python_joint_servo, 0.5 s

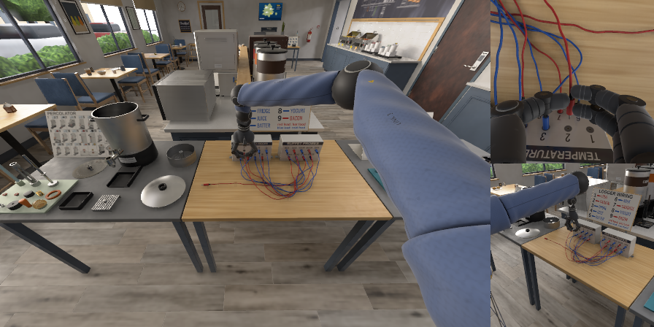R joints 101 10 -114 71 -71 14 60, 929 8 109, 5 1 -100, -2 100 1, 2, tips 0 -15 159, 15 7 161, -15 11 161. Torso joints 684. Base. Camera 144 -3 710, 77 0 -64, 0 -100 0
arm.servo_j([1.755, 0.178, -1.983, 1.232, -1.238, 0.250, 1.053])
arm.gripper.move(0.002)
arm.move_thumb(0.000, -0.015, 0.159)
arm.move_index(0.015, 0.007, 0.161)
arm.move_middle(-0.015, 0.011, 0.161)
torso.move(0.684)
base.move(0.000, 0.000, 0.000)

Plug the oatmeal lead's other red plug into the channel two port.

arm.servo_j([1.722, 0.136, -2.007, 1.111, -1.220, 0.260, 0.990])
arm.gripper.move(0.000)
arm.move_thumb(0.000, -0.003, 0.152)
arm.move_index(0.015, -0.003, 0.154)
arm.move_middle(-0.015, 0.000, 0.155)
